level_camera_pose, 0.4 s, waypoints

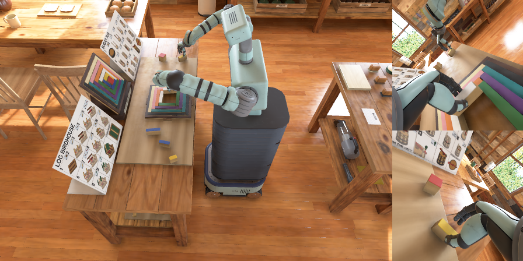R -105 1181 1544, 0 100 0, -55 0 83, 34, tips 13 16 104, 17 63 106, 4 63 105. L -169 1166 1187, 6 100 2, -2 2 -100, 14, tips 13 -25 104, 18 -52 105, 4 -53 105. Base. Camera 2048, -1 80 60, 100 1 0
R474795636500600500445500583034t500500500i500500500m500500500 L458791547506600502498502400014t500500500i500500500m500500500 B500500500

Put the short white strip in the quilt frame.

Rm500501500 L457793547503600502498503400000t502483494i500510496m499505498
